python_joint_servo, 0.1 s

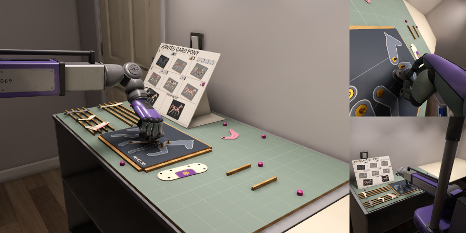R joints -10 84 102 -41 -87 74, 639 -24 34, -21 -14 -97, 41 -91 4, 0, tips 18 34 105, 19 59 105, 7 32 73, -8 29 67, -17 31 59. Torso joints 697. Base. Camera 326 -933 452, 38 86 -33, 91 -41 0
arm.servo_j([-0.169, 1.468, 0.102, -0.723, -1.525, 1.300])
arm.gripper.move(0.000)
arm.move_thumb(0.018, 0.034, 0.105)
arm.move_index(0.019, 0.059, 0.105)
arm.move_middle(0.007, 0.032, 0.073)
arm.move_ring(-0.008, 0.029, 0.067)
arm.move_little(-0.017, 0.031, 0.059)
torso.move(0.697)
base.move(0.000, 0.000, 0.000)

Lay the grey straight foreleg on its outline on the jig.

arm.servo_j([-0.177, 1.466, 0.117, -0.743, -1.588, 1.257])
arm.move_thumb(0.018, 0.036, 0.103)
arm.move_index(0.019, 0.055, 0.102)
arm.move_ring(-0.008, 0.029, 0.065)
arm.move_little(-0.016, 0.031, 0.060)
